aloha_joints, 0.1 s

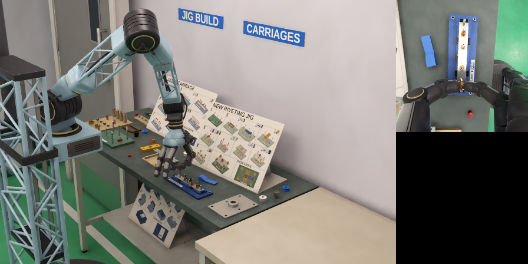R joints 70 48 53 134 -82 50 -130, 461 -248 61, -6 -21 -97, -100 4 5, 4, tips 0 -16 157, 30 96 175, 0 12 160, -30 100 174. Torso joints 528. Base. Camera -752 -1840 1011, 59 72 -36, 77 -64 0
[1.220, 0.838, 0.933, 2.331, -1.440, 0.868, -2.272, 0.03, 0.000, -0.016, 0.157, 0.030, 0.096, 0.175, 0.000, 0.012, 0.160, -0.030, 0.100, 0.174, 0.528, 0.000, 0.000, 0.000]

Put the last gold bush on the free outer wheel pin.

[1.219, 0.841, 0.929, 2.331, -1.445, 0.867, -2.267, 0.00, 0.000, -0.012, 0.155, 0.030, 0.095, 0.176, 0.000, 0.004, 0.155, -0.030, 0.100, 0.174, 0.528, 0.000, 0.000, 0.000]
